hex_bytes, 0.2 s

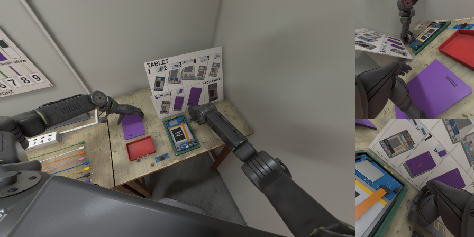R 80 641 463, -2 100 4, -33 -5 94, 0, tips 15 31 90, 15 48 91, 5 37 54, -8 34 49, -18 34 44. L -246 604 415, 1 100 -2, -93 0 -36, 81, tips 12 24 96, 18 -102 96, 3 -103 97, -10 -103 94, -24 -99 77. Base. Head 13 54. Camera 641, 0 82 58, 100 0 0

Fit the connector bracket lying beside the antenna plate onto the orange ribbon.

8037F77DE800800800FEA80080080080080080080080D7F980180C7EC800800800800800800800800800000800800800800800800800800800800800800800800800800800800800800
